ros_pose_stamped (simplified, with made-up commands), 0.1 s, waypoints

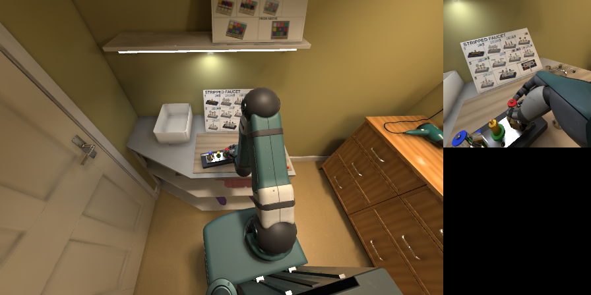R 543 7 108, 62 51 -60, 64 -77 0, 10, tips 15 29 124, 16 65 125, 6 44 63. Base. Head -12 52. Camera 14 157 821, 61 -13 -78, -21 -98 0
pose: {position: {x: 0.5426, y: 0.0072, z: 0.1075}, orientation: {x: -0.840, y: -0.305, z: -0.423, w: 0.151}}
gripper: {position: 0.0100}
thumb: {thumb_x: 0.0149, thumb_y: 0.0293, thumb_z: 0.1242}
index: {index_x: 0.0158, index_y: 0.0645, index_z: 0.1252}
middle: {middle_x: 0.0064, middle_y: 0.0441, middle_z: 0.0630}
base: {forward: 0.0000, left: 0.0000, turn_left: 0.000}
head: {pan: -0.211, tilt: 0.900}

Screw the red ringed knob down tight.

pose: {position: {x: 0.5441, y: 0.0083, z: 0.1071}, orientation: {x: -0.852, y: -0.333, z: -0.378, w: 0.139}}
gripper: {position: 0.0124}
thumb: {thumb_x: 0.0150, thumb_y: 0.0280, thumb_z: 0.1240}
index: {index_x: 0.0156, index_y: 0.0669, index_z: 0.1251}
middle: {middle_x: 0.0064, middle_y: 0.0431, middle_z: 0.0659}
base: {forward: 0.0000, left: 0.0000, turn_left: 0.001}
